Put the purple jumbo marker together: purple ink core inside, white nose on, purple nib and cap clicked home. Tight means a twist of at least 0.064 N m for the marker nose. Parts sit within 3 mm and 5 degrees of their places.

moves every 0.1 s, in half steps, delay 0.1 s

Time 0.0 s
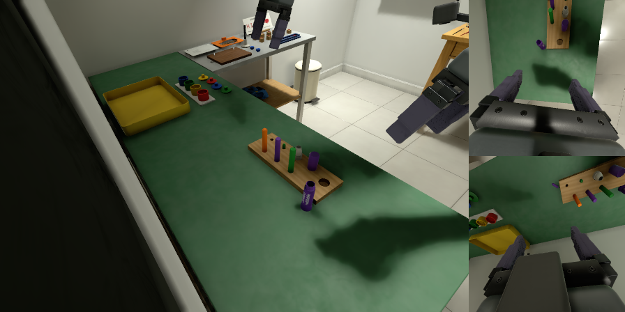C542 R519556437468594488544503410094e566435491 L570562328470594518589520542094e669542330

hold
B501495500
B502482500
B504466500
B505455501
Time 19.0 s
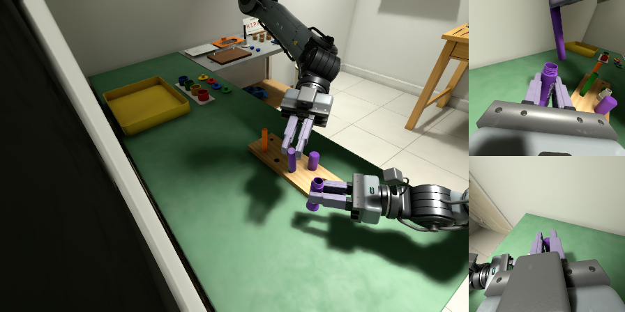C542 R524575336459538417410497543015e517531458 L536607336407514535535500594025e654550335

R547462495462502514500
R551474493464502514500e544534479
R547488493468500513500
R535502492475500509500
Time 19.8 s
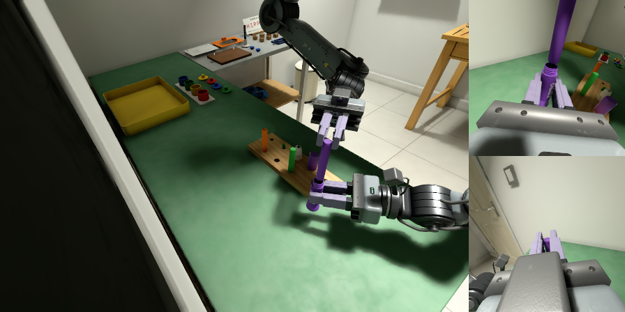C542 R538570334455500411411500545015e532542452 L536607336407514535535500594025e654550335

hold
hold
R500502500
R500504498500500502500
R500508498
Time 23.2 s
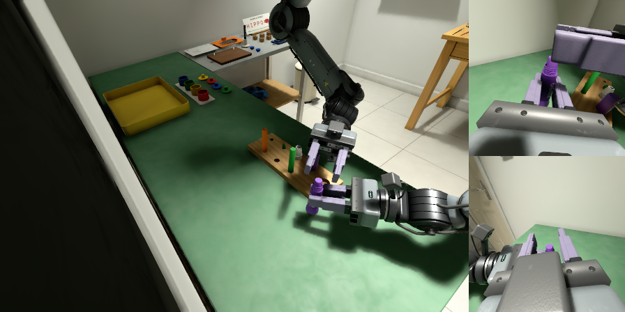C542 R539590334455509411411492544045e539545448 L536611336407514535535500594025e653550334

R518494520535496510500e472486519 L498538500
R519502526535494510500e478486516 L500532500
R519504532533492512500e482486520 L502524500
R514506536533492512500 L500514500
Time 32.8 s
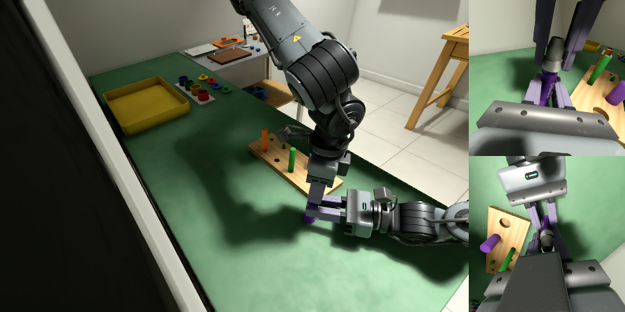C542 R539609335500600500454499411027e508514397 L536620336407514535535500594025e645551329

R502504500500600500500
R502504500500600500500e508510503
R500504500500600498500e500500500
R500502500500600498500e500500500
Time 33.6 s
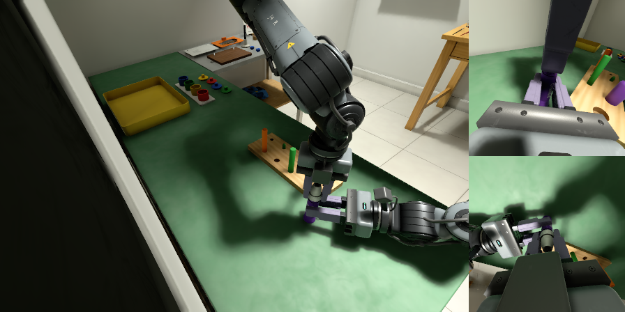C542 R539610335499600500409499541027e511519399 L536620336407513535535500594025e645551329

R502502500500596500500
R502502500498576500500
R502502500498556500500
R502502500500546498500
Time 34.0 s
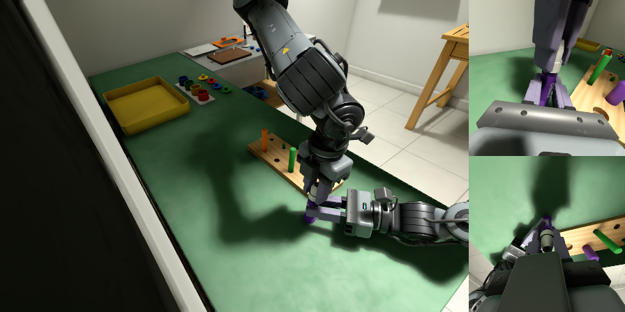C542 R539610335499600500455500589027e514524402 L536620336407513535535500594025e645551329

R502500496500544498500e533536515
R502502498500534500510e546548523
R502502500498516500509
R500502500
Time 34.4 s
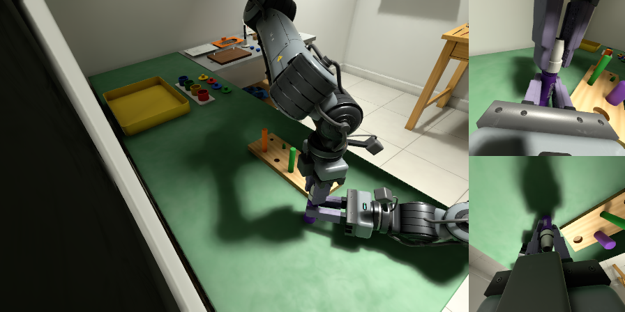C542 R539610335500600500485500599027e520531404 L536620336407513535535500594025e645551329

hold
hold
hold
R500498500500476500500
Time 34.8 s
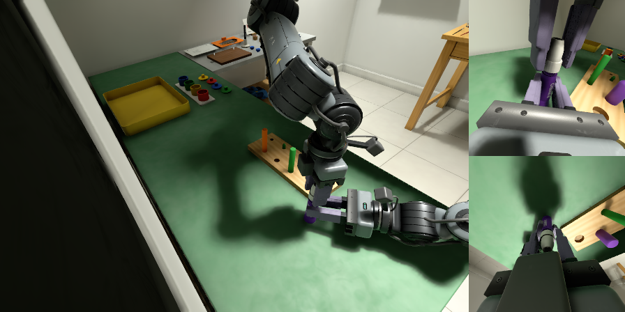C542 R539610335500600500487500599036e521532405 L536620336407514535535500594025e646551330

R500498500500432500500
R500500498500402500500e462460480
R502500498500392500500e443434466
R498500502500392500500e453436467
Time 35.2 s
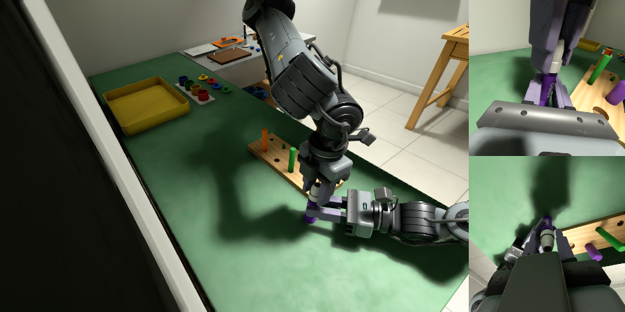C542 R539610335500600500445500584036e517528403 L536620336407514535535500594025e646551329

R498500504502392500500
R500500502500392500500
R502500500500392500500
R500500500500392500500e486468480
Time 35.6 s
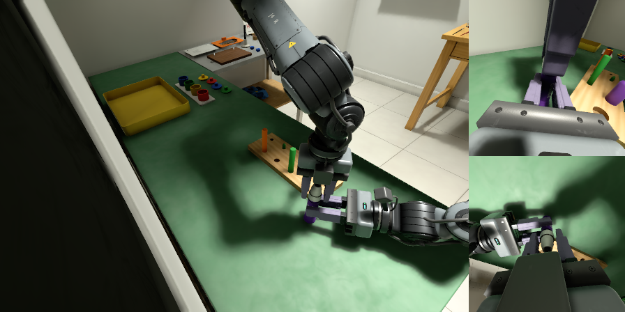C542 R539610335500600500401500516036e509517398 L536620336407514535535500594025e645551329

R502498498500392500500
R500498500500394500500
R500500502500394500500
R500500502500392500500
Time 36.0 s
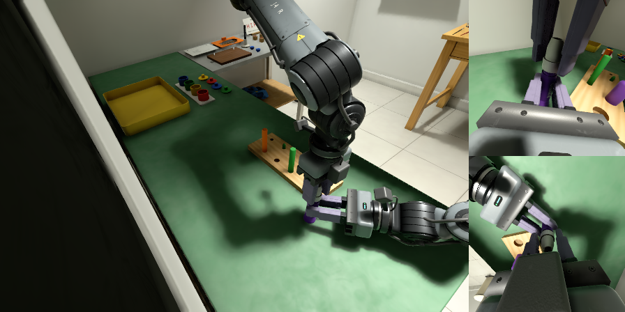C542 R539610335500600500421500439036e507510394 L536620336407514535535500594025e645551329

R500500502500392500500
R500500500500392500500
R500500500500392500500
R500500500500392500500
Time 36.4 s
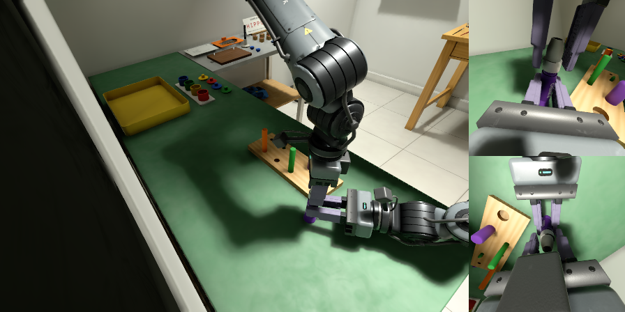C542 R539610335500600500491500400036e505504390 L536620336407514535535500594025e645551329

R500500500500392500500
R500500500500392500500
R500498500500392500500e505458468
R500498502500394500500e504470478
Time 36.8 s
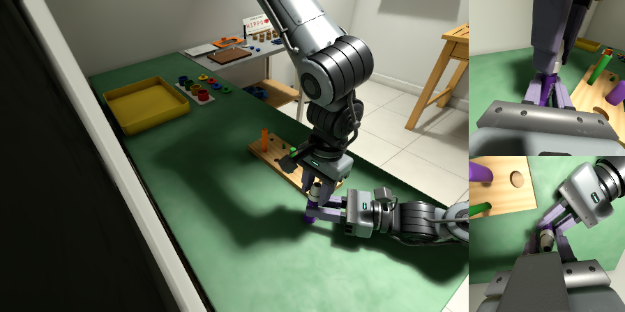C542 R539610335500600500567500426036e505496384 L536620336407514535535500594025e645551329

R500500500500394500500e500494496
R500502500500392500500e500500500
R500500500500392500500e500502500
R500498500500392500500e500500500
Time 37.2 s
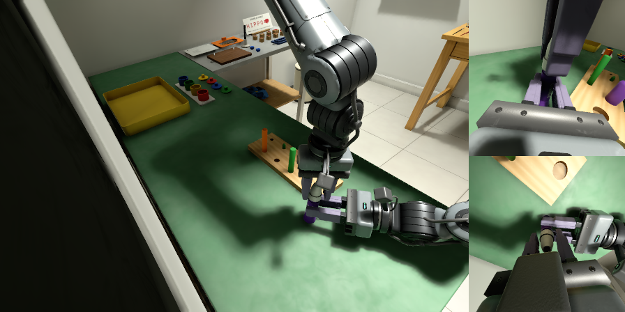C542 R539610335500600500600500498036e506493381 L536620336407514535535500594025e646551330

R500500502500392500500e500498500
R500500500500416500500e500498500
R500500500500460500500
hold
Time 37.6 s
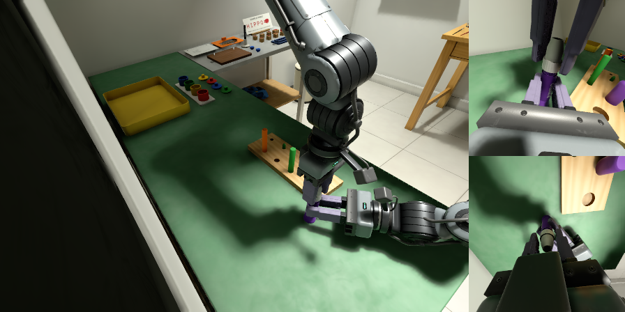C542 R539610335500600500574500567036e506492381 L536620336407514535535500594025e645551330

hold
R502500500500502500487
hold
hold
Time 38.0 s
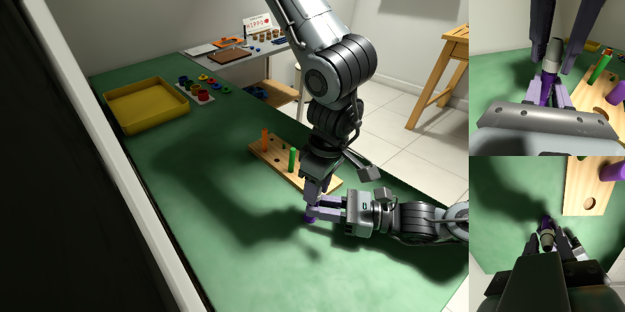C542 R539610335500600500571500570036e506492381 L536620336407514535535500594025e646551330

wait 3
R500500500500500500495
hold
hold
R500500500500546500500
R500502500500590500500
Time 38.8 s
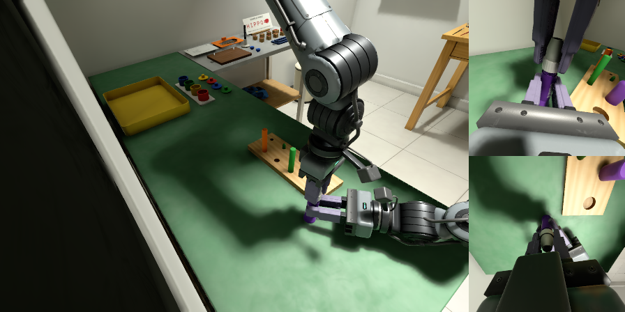C542 R539610335500600500572500570027e506492381 L536620336407514535535500594025e646551330

R500502500500606500500
R500502500500608500500
R500502500500608500500
R500502500500608500500
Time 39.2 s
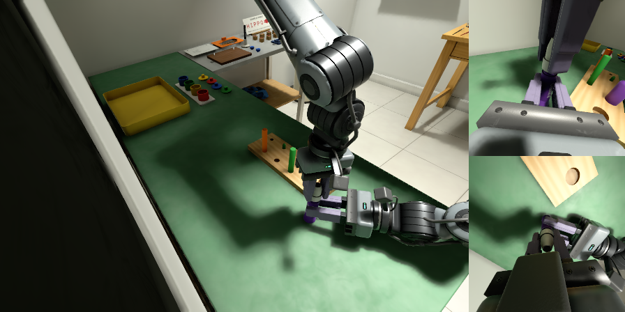C542 R539610335500600500600500502027e505500387 L536620336407514535535500594025e645551329

R500502500500608500500
R502502500500608500500
R502502500500608500500
R502502500500608500500
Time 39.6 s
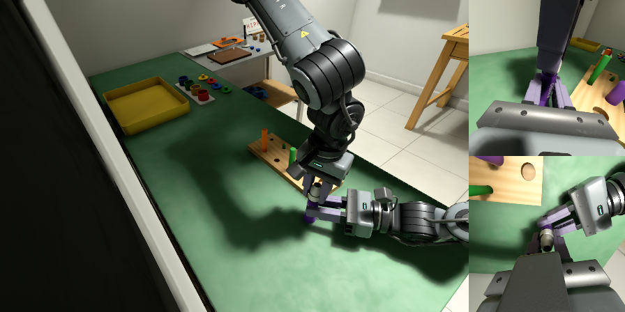C542 R539610335500600500570500428027e506509392 L536620336407513535535500594025e645551329

R502502500500608500500
R502502500500608500500e510526517
R502502500498606500500
R502502500498606500500
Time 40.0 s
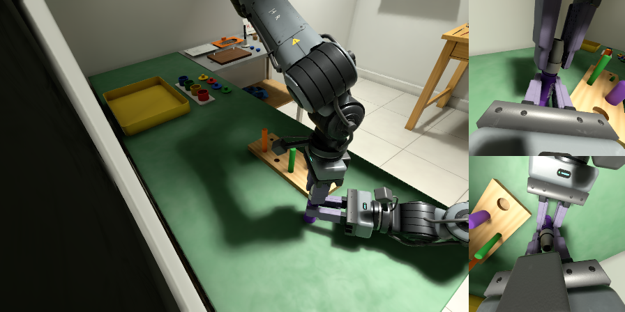C542 R539610335500600500494500400027e509515397 L536620336407513535535500594025e645551329

R502502500500608498500e513524513
R502502498500608498500e508512505
R502502498500608500500e502502500
R502502498500608500500e502504502
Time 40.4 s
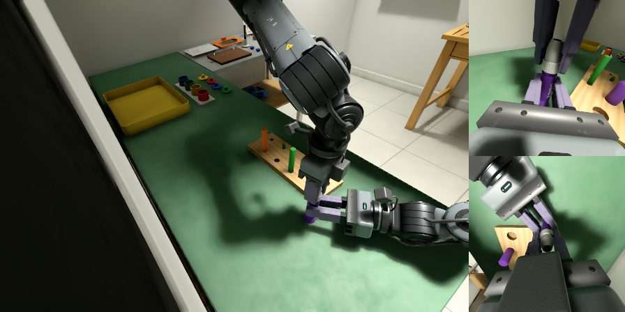C542 R539610335500600500423500436027e511520399 L536620336407514535535500594025e646551329

R500502498500608500500e500502502
R500502498498608500500e502502502
R500502498498608500500e502502502
R500502498500608500500e498496498
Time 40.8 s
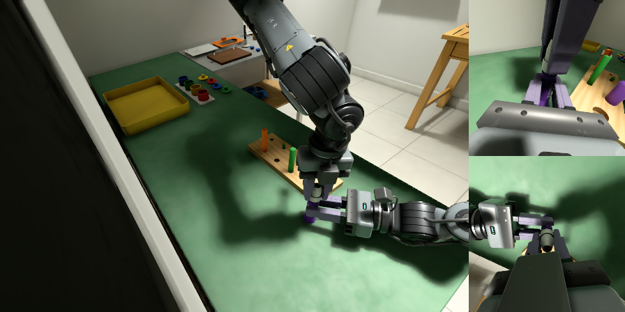C542 R539610335500600500401500512027e511520400 L536620336407514535535500594025e645551329

R500502498500608500500
R500502498500604500500e511518511
R500502500498582500500
R500502500500556500500
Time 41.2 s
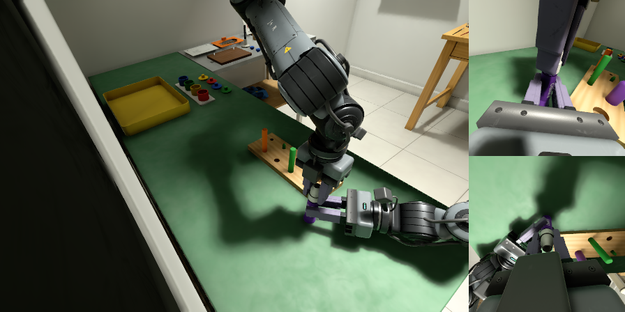C542 R539610335500600500441500581027e513522400 L536620336407514535535500594025e645551329

R500502500500546500500
R500500498500544500500e523528514
R500500498500540500510e546550525
R500502500500522500509
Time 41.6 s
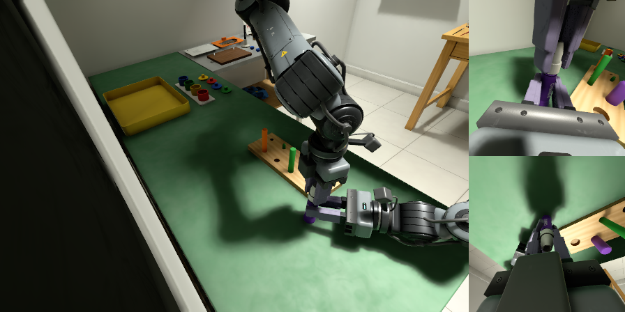C542 R539610335500600500476500597027e516527403 L536620336407514535535500594025e645551329

R500502500500506500500e515514510
hold
hold
hold
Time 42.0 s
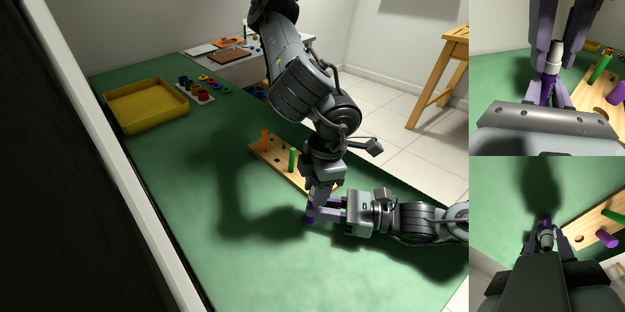C542 R539611335500600500487500599036e521532405 L536620336407514535535500594025e645551329

R500500500500490500500
R500500500500450500500
R500500500500410500500
R502498500498394500500e458458481
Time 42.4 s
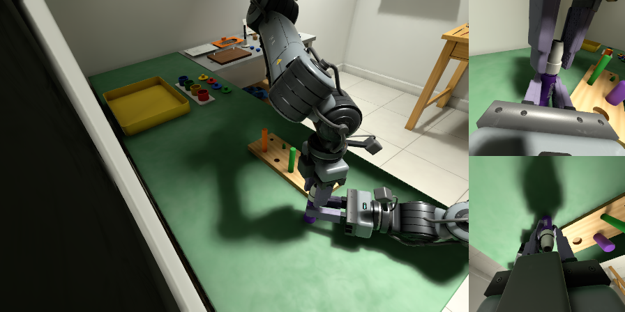C542 R539611335500600500470500596036e520531405 L536620336407514535535500594025e645551329

R502498500498392500500e445436468
R498500502500392500500e453434465
R500500502502392500500
R502500502500392500500
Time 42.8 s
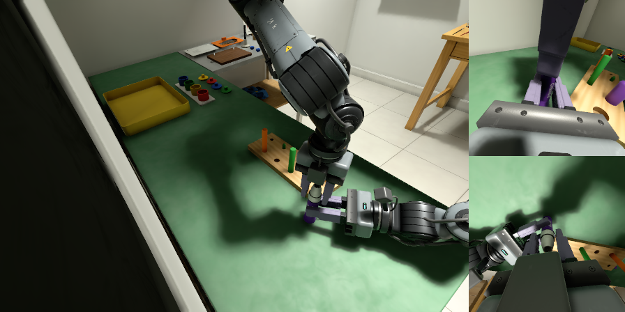C542 R539611335500600500410500544036e511519399 L536620336407514535535500594025e646551330

R502500500500394500500e486466480
R500500500500394500500
R500498498500392500500
R500500502500392500500
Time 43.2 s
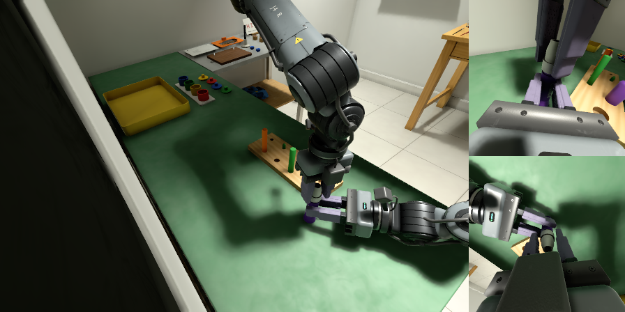C542 R539611335500600500407500465036e507512395 L536620336407514535535500594025e645551329

R500500500500392500500
R500500500500392500500
R500500500500392500500
R500500500500392500500
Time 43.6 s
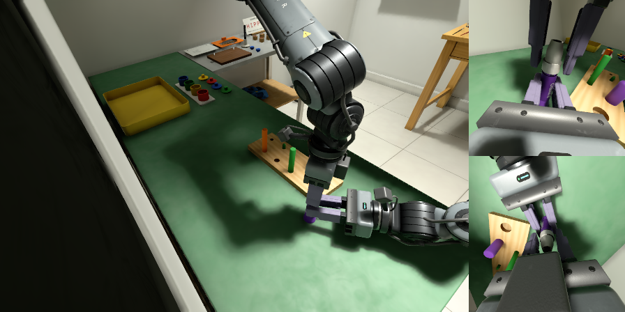C542 R539611335500600500463500407036e506505390 L536620336407514535535500594025e645551329

R502500500500392500500
R500500500500392500500
R500500500500392500500
R500498500500392500500
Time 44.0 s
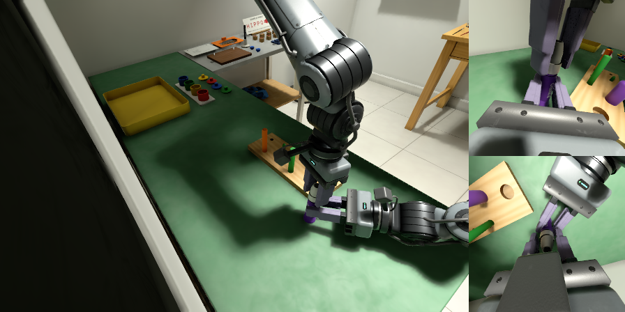C542 R539611335500600500543500410036e505498385 L536620336407514535535500594025e645551329

R500498500500394500500e504478482
R500500500500394500500e500494496
R500500502500392500500e500498498
R500500502500392500500e500498498
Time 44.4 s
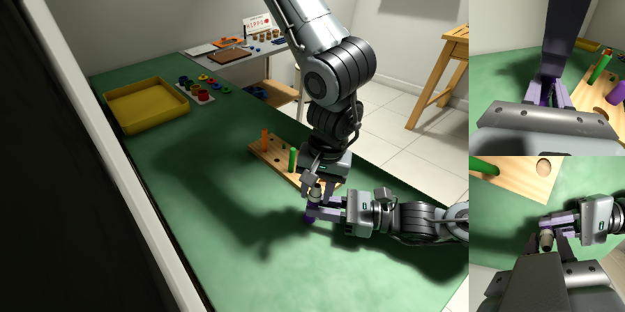C542 R539611335500600500595500470036e506493382 L536620336407514535535500594025e646551330

R500500500500392500500e500500500
R500500500500392500500e500504502
R500500500500402500500e500500500
R500500500500442500500
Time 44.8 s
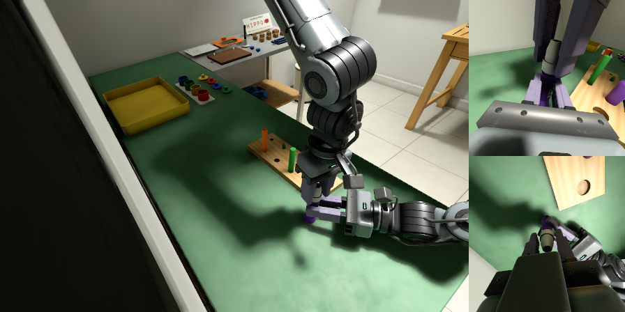C542 R539610335500600500587500549036e506493381 L536620336407514535535500594025e646551330

hold
R502500500500498500500
R502502500500500500487
hold
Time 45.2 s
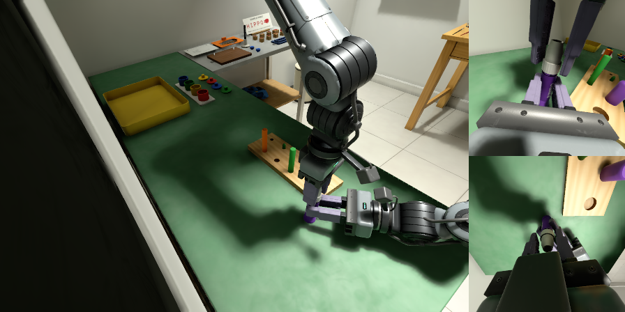C542 R539610335500600500571500570036e506493381 L536620336407514535535500594025e646551330

R500500500
hold
hold
hold
R500498500500546500496
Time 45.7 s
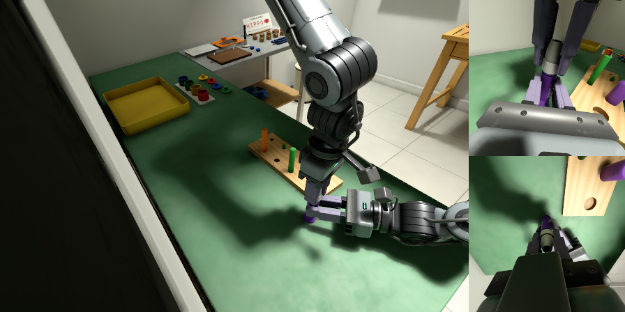C542 R539611335500600500571500570027e506493381 L536620336407514535535500594025e646551330

R500500500500592500500
R500500500500606500500
R500500500500608500500
R500500500500608500500
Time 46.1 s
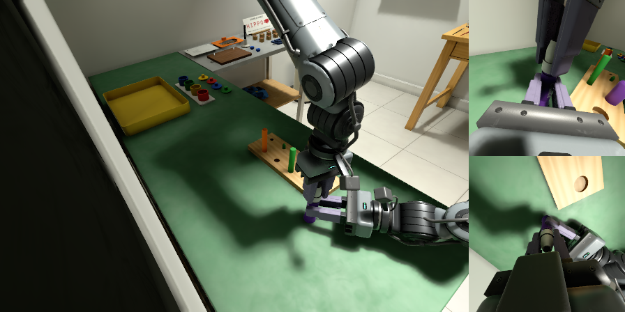C542 R539611335500600500597500523027e506499385 L536620336407514535535500594025e646551330

R500500500500608500500
R500500500498608500500
R500500500498606500500
R500500500500608500500
